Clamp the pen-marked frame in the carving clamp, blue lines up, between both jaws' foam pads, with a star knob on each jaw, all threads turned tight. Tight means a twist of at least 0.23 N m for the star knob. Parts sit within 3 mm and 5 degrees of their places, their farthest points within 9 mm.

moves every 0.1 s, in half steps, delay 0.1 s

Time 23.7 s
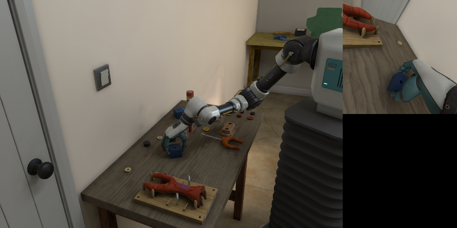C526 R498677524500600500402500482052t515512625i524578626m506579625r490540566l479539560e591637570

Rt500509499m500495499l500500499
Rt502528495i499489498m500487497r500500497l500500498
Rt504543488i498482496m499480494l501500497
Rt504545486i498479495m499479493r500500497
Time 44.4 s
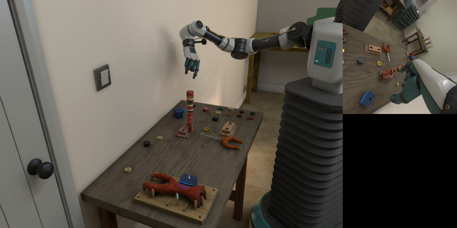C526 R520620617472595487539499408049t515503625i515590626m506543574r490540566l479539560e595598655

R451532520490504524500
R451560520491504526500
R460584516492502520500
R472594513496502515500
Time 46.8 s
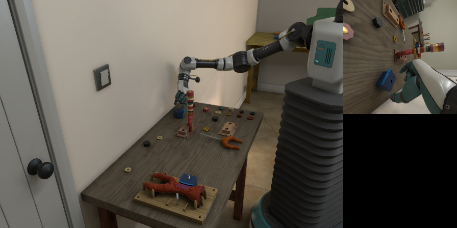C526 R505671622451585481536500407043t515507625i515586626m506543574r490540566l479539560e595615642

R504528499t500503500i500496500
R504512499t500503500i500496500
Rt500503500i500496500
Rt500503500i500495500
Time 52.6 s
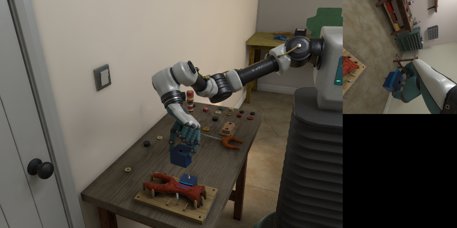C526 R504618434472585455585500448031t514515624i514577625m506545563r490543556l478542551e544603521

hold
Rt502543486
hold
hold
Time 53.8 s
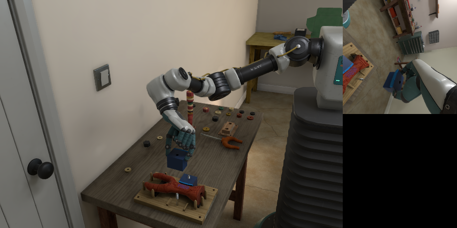C526 R500631441476585453589500455031t512515624i514577625m506545563r490543556l478542551e544605526

R500586510
R502572506
R503560505
R504540502
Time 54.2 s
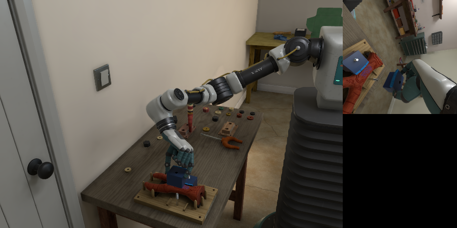C526 R500649442476585453590500456031t512515624i514577625m506545563r490543556l478542551e547610526

R504528502
hold
R504500502t506543485
hold
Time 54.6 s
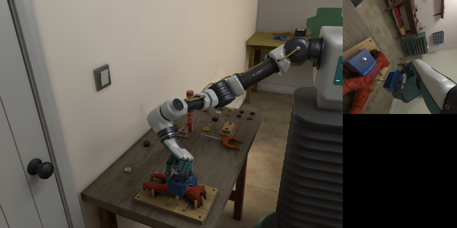C526 R500654442476585453590500456031t512515624i514577625m506545563r490543556l478542551e548612525

hold
R503496500
R501496502
R502496503502500499500
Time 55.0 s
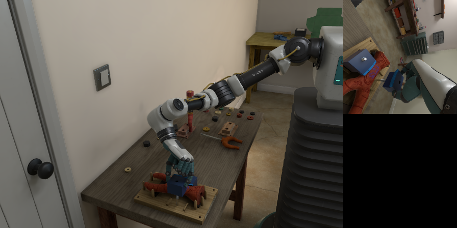C526 R500654442476585453590500456031t514515624i514577625m506545563r490543556l478542551e548612525

R502498503
R504498502500502497500
R504498502500502497500
R502498503503502498500
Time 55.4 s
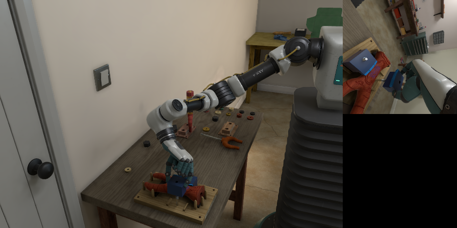C526 R500655443477586454589499455031t514515624i514577625m506545563r490543556l478542551e548612524

R502500503
R502500503
R503504505
R504506502502500499500
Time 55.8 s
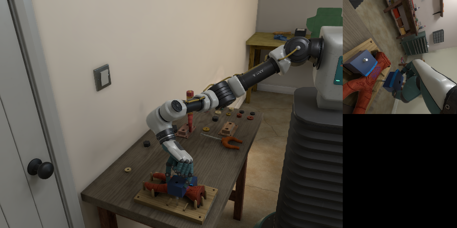C526 R500656443478587455589499455031t514515624i514577625m506545563r490543556l478542551e548612524

R504506502
R503506500
R504508502
R504506502
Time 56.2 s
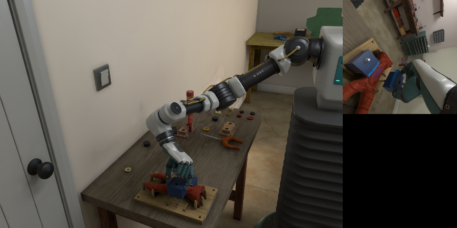C526 R500659443479587456589499455031t514515624i514577625m506545563r490543556l478542551e549613522

R504506502
R504506502
R503506500
R503506500
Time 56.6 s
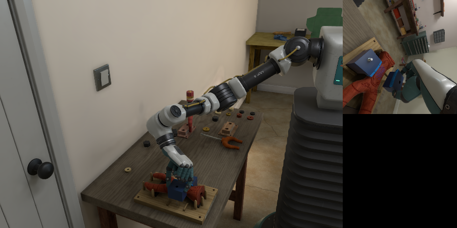C526 R500661443479587456589499455031t514515624i514577625m506545563r490543556l478542551e549614521

R504506502
R504506502
R504506502
R503506500
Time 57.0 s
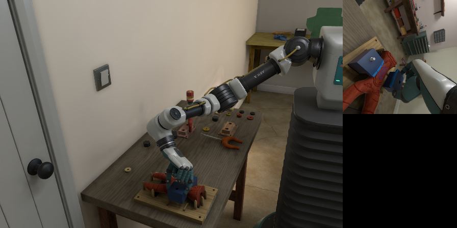C526 R500663443479587456589499455031t514515624i514577625m506545563r490543556l478542551e550615521

R504506502
R504506502
R504504502
R503504500
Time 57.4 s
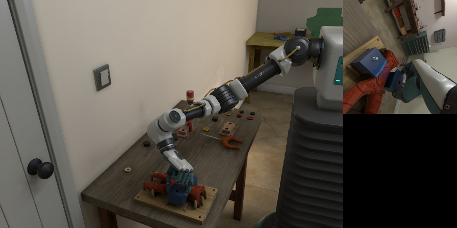C526 R500666443479587456589499455031t514515624i514577625m506545563r490543556l478542551e550615520

R503506500
R504506502
R504506502
R504506502
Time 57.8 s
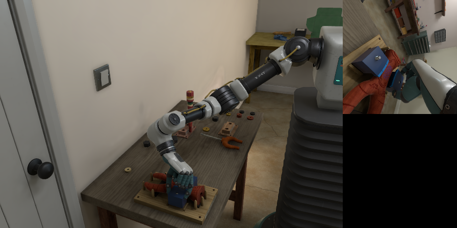C526 R500668443478587456589499455031t514515624i514577625m506545563r490543556l478542551e551616519

R504506502
R504506502
R504506502
R503502500
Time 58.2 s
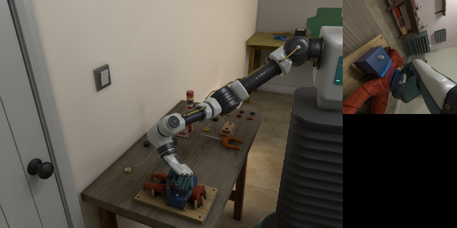C526 R500670443478587456589499455031t513515624i514577625m506545563r490543556l478542551e551616518

R504500502
hold
hold
R504502502t503523496i504476495
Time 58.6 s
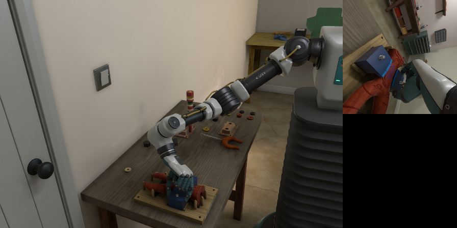C526 R500670443478587455589499455031t513515624i514577625m506545563r490543556l478542551e551616518

Rt501500500i500499500
Rt500498500i500502500
R502498503t500497500i499504500
R502482503t501490499i500510500m500499503r500499502l500499501
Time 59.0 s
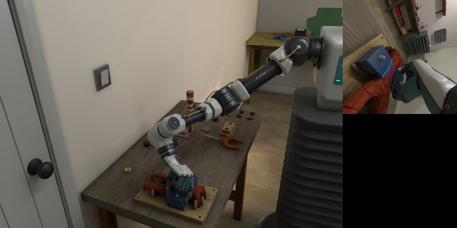C526 R500671443478587456589499455035t513512624i514580625m506545563r490543556l478542551e551616518

R504462502500502500500t502490500i501512500m500499507r500496504l501497503
R511444502t502495500i501506500m500498507r500499505l501498505
R521436502503504498500t501501500i501500500m500499507r500499503
R542448507511510495500t501503500m500500505r500501505l500500502
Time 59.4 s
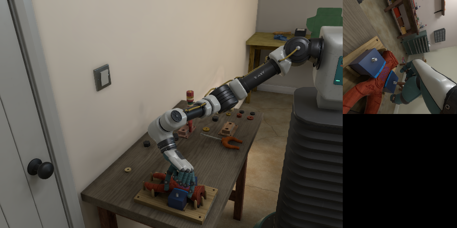C526 R501662443478587457588499453046t515505624i515589625m506543571r490541561l479539555e550615524

R563468506516514491500i500498500l500500503
R576486507517516490500i500499500
R576492507516516488500m500500501r500500502l500500503
R575496508516518488500
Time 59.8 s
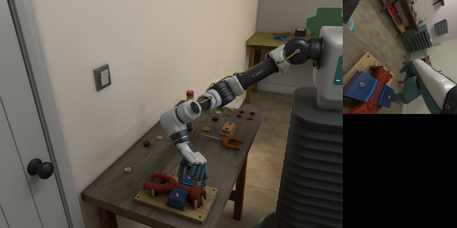C526 R515658445480593470583499444044t515507624i515587625m506544574r490541564l478539558e550615534

R571496506516516488500r500499501
R562496505515514490500r500499501l501500501
R551496503510512490500
R538498502507508493500
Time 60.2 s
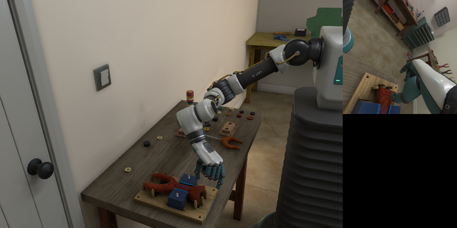C526 R528658446485597481576499435044t515507624i515587625m506544574r490540566l479539559e551615539

R527496503505506497500
R514498502503504498500
R506496501
hold
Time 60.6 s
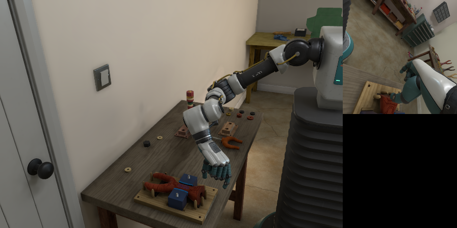C526 R531658447486598484574499433044t515507624i515587625m506544574r490540566l479539560e551616540

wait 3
R502498499
hold
R502498499
hold
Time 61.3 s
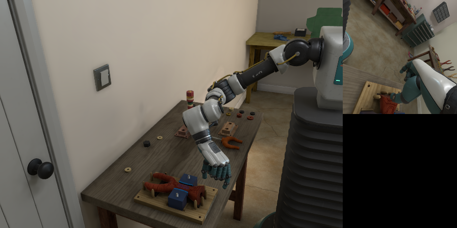C526 R531658446486598484574499433044t515507624i515587625m506544574r490540566l479539560e551616540

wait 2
B499500495
B497501486
B495502476
B494503467
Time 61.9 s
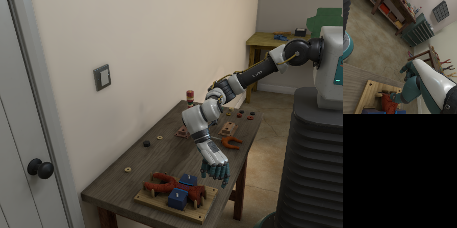C526 R530658450486598485572499431044t515507624i515587625m506544574r490540566l479539560e553616545

B492504458
B490504450
B489505443
B488506436
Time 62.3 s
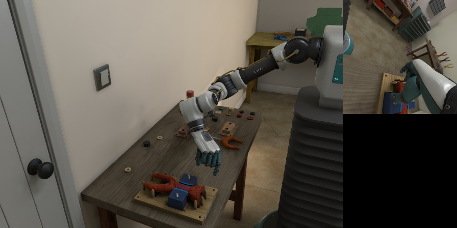C526 R525658472484598487562499422044t515507624i515587625m506544574r490540566l479539560e562616564

B486506430
B485506426
B485507422
B485508420
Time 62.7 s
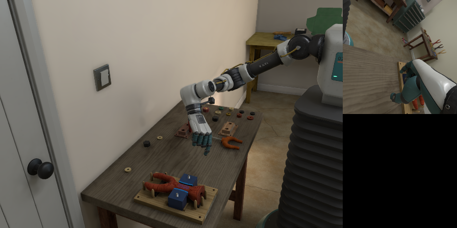C526 R524658507482598490544499410044t515507624i515587625m506544574r490540566l479539560e580616590

B484508419
B485507421
B485507422
B485507424
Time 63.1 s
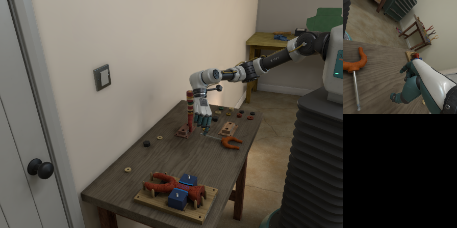C526 R532658546480598495521499402044t515507624i515587625m506544574r490540566l479539560e606616613

B486506429
B487506433
B488506439
B490505446
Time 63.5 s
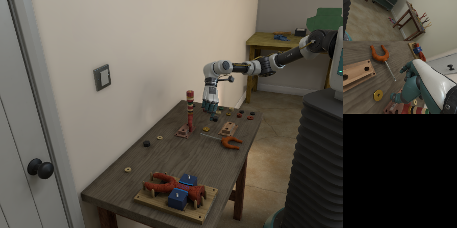C526 R546658578479598499500499400044t515507624i515587625m506544574r490540566l479539560e632616627

B492504455
B493503463
B494502473
B496501482
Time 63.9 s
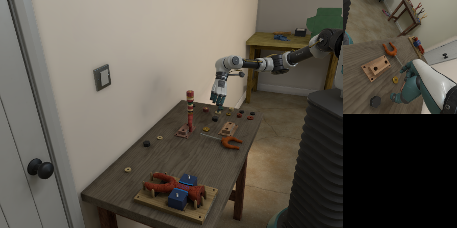C526 R558658596479598502487499401044t515507624i515587625m506544574r490540566l479539560e647616633

B498501492
hold
hold
hold
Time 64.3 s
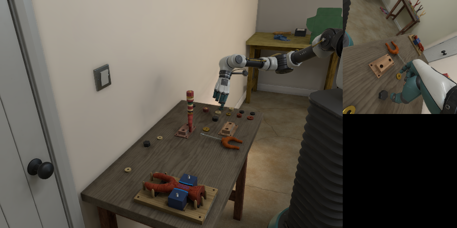C526 R561658598479598503484499401044t515507624i515587625m506544574r490540566l479539560e650616633

hold
hold
R497496507499500496500
R490498514500498490500
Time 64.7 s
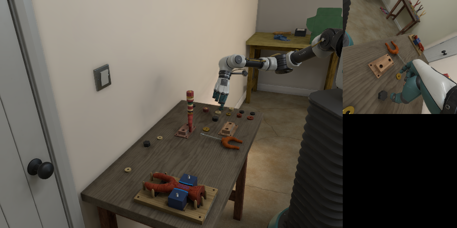C526 R560658598480598503485499401044t515507624i515587625m506544574r490540566l479539560e649616632

R485502523498498484500
R481506528498498480500
R480516531499496478500
R483526527500496480500
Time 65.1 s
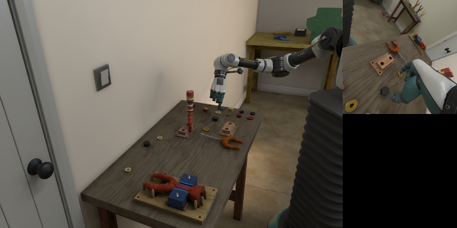C526 R557660604492600501486499401044t515507624i515587625m506544574r490540566l479539560e639620624

R490528514501498487500
R497524507500500493500
R501514502
hold
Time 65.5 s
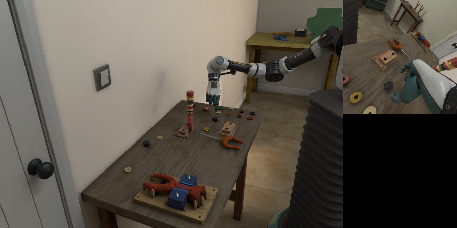C526 R555666607501600500487500401044t515507624i515587625m506544574r490540566l479539560e633621618

hold
hold
hold
R502518499501498502500t500505500i500495500
R502540499
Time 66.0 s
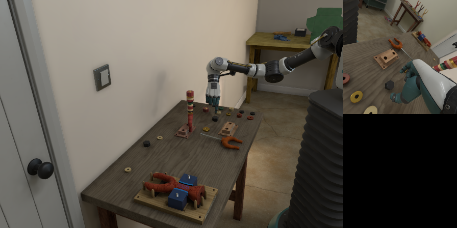C526 R555666607500600500487500401044t515507624i515587625m506544574r490540566l479539560e633622617

R502554499t500505500i500495500
R500552497t500504500i500495500
R502544499t500504500i500495500
R503530498t500504500i500495500
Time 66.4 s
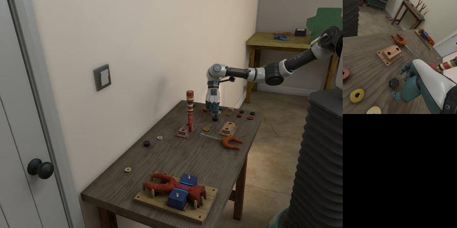C526 R555678607500600500488500401034t515513624i515580625m506544574r490540566l479539560e631625613

R503512498t500504500i500495500
R503502498t500504500i500495500
Rt500504500i500495500
Rt500504500i500495500
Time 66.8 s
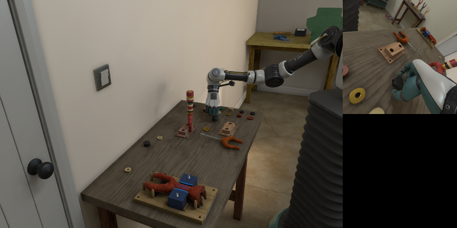C526 R555681607500600500488500401027t515517624i515574625m506543574r490540566l479539560e631625612

Rt500504500i500495500
Rt500504500i500495500
Rt500504500i500495500
Rt500504500i500494500
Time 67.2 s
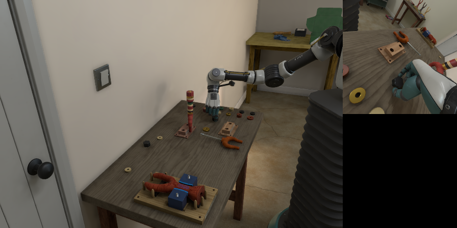C526 R555681607500600500488500401019t515522624i515569626m506543574r490540566l479539560e631625612

Rt500502500i500496499
Rt500508498i501490497m500500498r500500498l500500498
Rt501515496i502485495m500500497r500500497
Rt501518496i502484495m500500497l501500497
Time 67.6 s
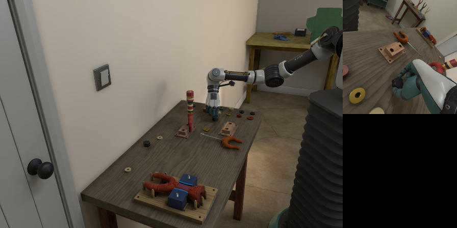C526 R555681607500600500488500401018t515522624i515566625m506544573r490540564l479539558e631625612

Rt501518496m500500497r500500497
Rt501515497i502487497m500500497r500500497l501501497
Rt501509498i502492498m500500497
Rt500508499i501493499m500500497r500500497l500500498
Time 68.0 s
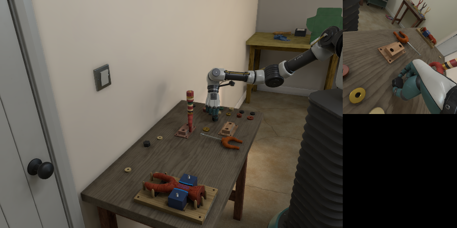C526 R555681607500600500488500401017t515523624i515567625m506544569r490540561l479540555e631625612

Rt500507499m500500497l500500498
Rm500500497r500501497l500500498
Ri501492498m500500497
hold
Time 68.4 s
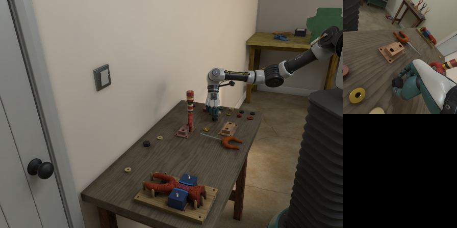C526 R555681607500600500488500401018t515522624i515567626m507544565r490541558l479540553e631625612

Rm500501498r499501499l500501499
R502494499
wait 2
R504496499
hold
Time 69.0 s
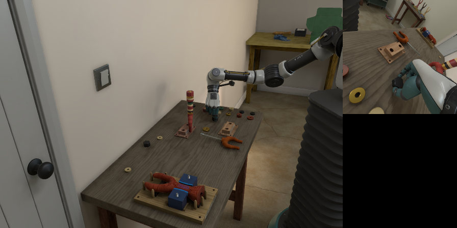C526 R555681607500600500488500401018t515522624i515567625m507545563r490542557l478541552e631625612

hold
R503480498
R503462498
R502444499
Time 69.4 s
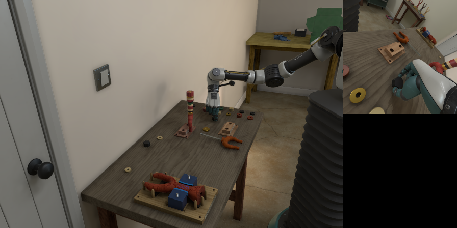C526 R555679607500600500488500401018t515522624i515567625m507545563r490542557l478541552e632624614

R503430498
R505414489500498500500
R505410477500494500500
R507422451500490500500
